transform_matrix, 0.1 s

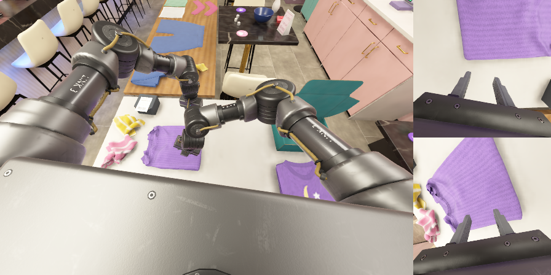R 361 152 118, 16 30 -94, -14 -94 -32, 50. L 582 153 117, 0 0 -100, 17 99 0, 50. Base. Head 8 62. Camera 114 9 746, 46 6 -88, 14 -99 0
right matrix: 0.978 -0.140 0.157 0.361 -0.182 -0.936 0.302 0.152 0.105 -0.324 -0.940 0.118; gripper: 0.050
left matrix: -0.985 0.171 0.002 0.582 0.171 0.985 0.002 0.153 -0.001 0.002 -1.000 0.117; gripper: 0.050
base: 0.000 0.000 0.000
head: 0.138 1.083

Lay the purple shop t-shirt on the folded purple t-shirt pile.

right matrix: 0.984 -0.120 0.132 0.355 -0.151 -0.956 0.253 0.141 0.096 -0.269 -0.958 0.109
left matrix: -0.992 0.128 0.001 0.576 0.128 0.992 0.002 0.146 -0.001 0.002 -1.000 0.109
